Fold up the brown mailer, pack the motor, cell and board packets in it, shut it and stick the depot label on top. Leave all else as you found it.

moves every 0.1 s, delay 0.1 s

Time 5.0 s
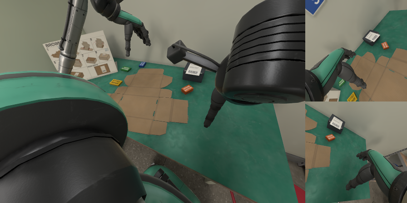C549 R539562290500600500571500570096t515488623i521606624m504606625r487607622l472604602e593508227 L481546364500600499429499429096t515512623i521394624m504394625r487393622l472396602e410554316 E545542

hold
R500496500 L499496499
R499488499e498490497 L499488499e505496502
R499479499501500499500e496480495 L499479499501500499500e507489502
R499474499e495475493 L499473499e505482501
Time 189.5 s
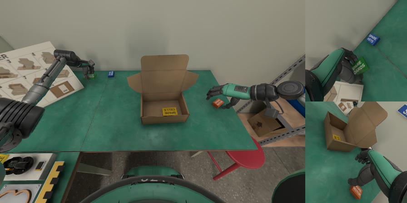C552 R581601326489597520420480556070t515505624i521589625m504589625r488590622l473588610e627552224 L397608392479598502493500400046t515486624i521424625m504425626r488430621l472428609e406562282 E500546

L539484473499499500500
L543495470
L546500469499499500500
L546501469499499500500
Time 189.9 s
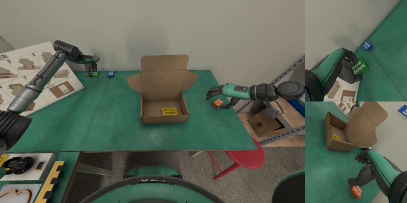C552 R581601326489597520420480556070t515505624i521589625m504589625r488590622l473588610e627552224 L412599381479598502494500400046t515486624i521424625m504425626r488430621l472428609e399565275 E500546

L546502469499499500500
L546502469499499500500
L546502469
L545502467499499499500t499487498r500501500
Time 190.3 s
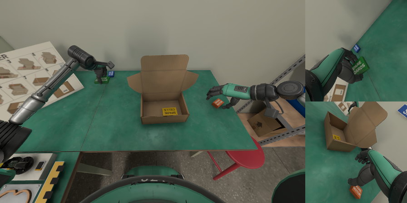C552 R581601326489597520420480556070t515505624i521589625m504589625r488590622l473588610e627552224 L431599367478598501496500400046t515486624i521424625m504425626r488430621l472428609e398570270 E500546

L542502464499499499500e503508496
L537501460499499500500
L529501454499498500500
L523501450
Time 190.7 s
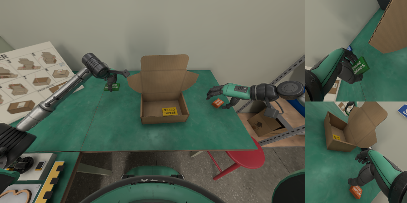C552 R581601326489597520420480556070t515505624i521589625m504589625r488590622l473588610e627552224 L449599351478598501497500400046t515485624i521424625m504424626r488429621l472428609e399574268 E500546

L520501449499499500500
L522501452
L532502462499499500500
L544502475499498500500
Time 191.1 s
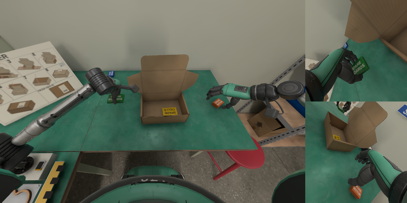C552 R581601326489597520420480556070t515505624i521589625m504589625r488590622l473588610e627552224 L458599330479598501499500400046t515485624i521424625m504424626r488429621l472428609e398577262 E500546

L551501490e541514526
L554501501499499500500e546510530
L555501505e550507528
L555502506500499500500e551504523
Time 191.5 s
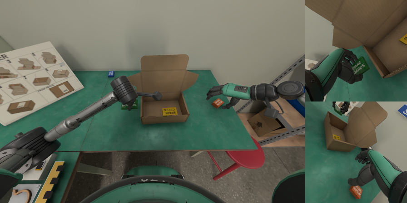C552 R581601326489597520420480556070t515505624i521589625m504589625r488590622l473588610e627552224 L479600324479598500501500400046t515485624i521424625m504424626r488429621l472428609e414583271 E500546

L552505506e548502517
L547511505500499499500e541502511
L531525503e523505500
L514538501e506509491
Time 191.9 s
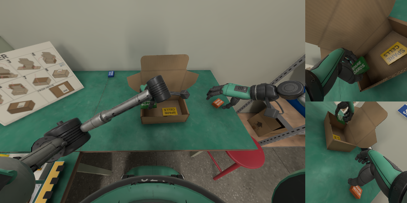C552 R581601326489597520420480556070t515505624i521589625m504589625r488590622l473588610e627552224 L501602326478598499503499400046t515485624i521424625m504424626r488429621l472428609e435584279 E500546

L503544500e496511487
L499542500501500500500e494510488
L498531500
L499519500
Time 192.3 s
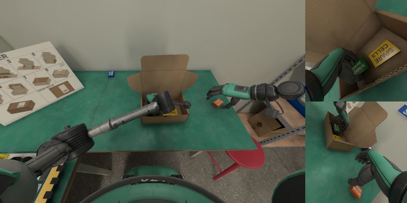C552 R581601326489597520420480556070t515505624i521589625m504589625r488590622l473588610e627552224 L505619326479598499503500400046t515485624i521424625m504424626r488429621l472428609e436588275 E500546

L500509499
hold
hold
hold
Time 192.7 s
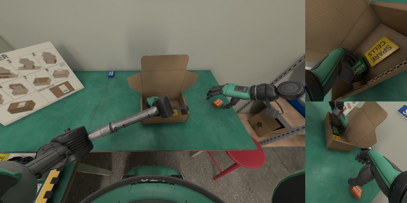C552 R581601326489597520420480556070t515505624i521589625m504589625r488590622l473588610e627552225 L505623327479598500503501400046t514486624i521424625m504425625r488429621l472428609e435589274 E500546

L500500501500500500500t502487499i500505500m500506498
hold
hold
hold
L500500500
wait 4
L499502500499500500500t501493500i500503500m500503500
L498504500t500501500i500501500m500501500r500501500
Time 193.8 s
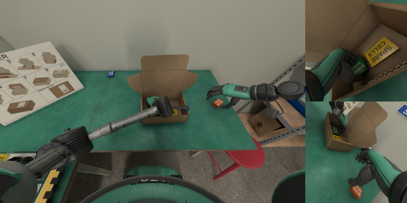C552 R581601326489597520420480556070t515505624i521589625m504589625r488590622l473588610e627552224 L505623326479598500503501400046t514486624i521424626m504425625r488430621l472428609e435589274 E500546

L498505500499500500500i500499500m500499500r500499500l500499500
Lt500501500i500498500m500498500r500498500l500498500
L498504500t500501500i500496500m500497500r500496500l500497500
Lt500502500i500495500m500497500r500495500l500496500
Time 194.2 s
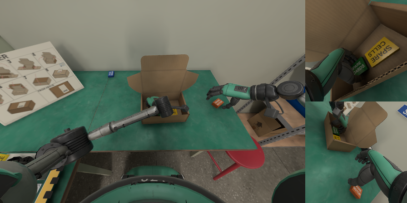C552 R581601326489597520420480556070t515505624i521589625m504589625r488590622l473588610e627552225 L505623327479598500503501400050t514488624i520424625m503423625r488429621l472427609e435589274 E500546

Lt501506500i501488500m500492500r500487500l500490500
Li501487500r500488500l500489500
Lt501502500i501485500
Lt500499500i501487500
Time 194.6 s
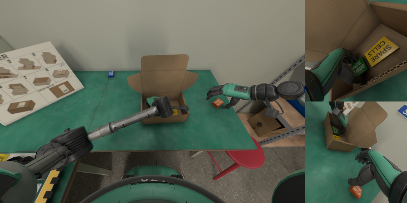C552 R581601326489597520420480556070t515505624i521589625m504589625r488590622l473588610e627552225 L505624327479598500503501400061t515494624i520419625m503416625r488416621l472416609e435589274 E500546

R501500501t500502500i500498500m500498500r500498500l499502500 L498502501l500498500
R506499506498503499500t500506500i500497500m500499500 L499491501i502492500l500498500
R512498511496506499500t500502500i500498500m500499500 L499476501t500499500
R515498514495508498500 L500460501i500503501
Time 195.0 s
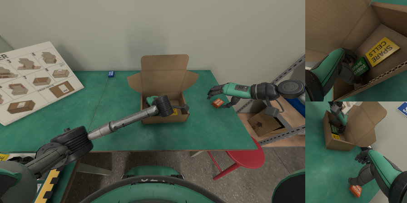C552 R583600327490598518421481559065t515508624i521587625m504588625r488588622l473589609e627551225 L505621327479598499503500400066t515492624i522408625m503415625r488415621l472412609e435589274 E500546

R515498513495508498500t500498500 L499453500499501500500i499507501
R516497513495508498500 L488457498500506499500
R517497513495508498500 L475467497501512497500e466491501
R516498514495509498500e500453522 L464482497502518496500
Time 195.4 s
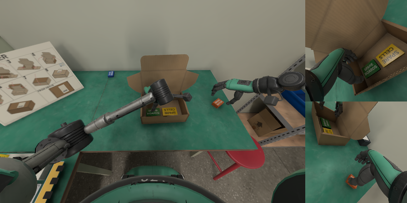C552 R589600333494599511429488569066t515507624i521587625m504588625r488588622l472590609e628541232 L501603326480598501497500400063t515492624i521414626m503415625r488415621l472412609e434586278 E500546

R516499514495509498500e497463522 L458494496503521496500
R515502514495508498500 L456501495503522496500
R515503513496507498500 L457500495503523495500
R513509510496506498500 L457502494503523495500
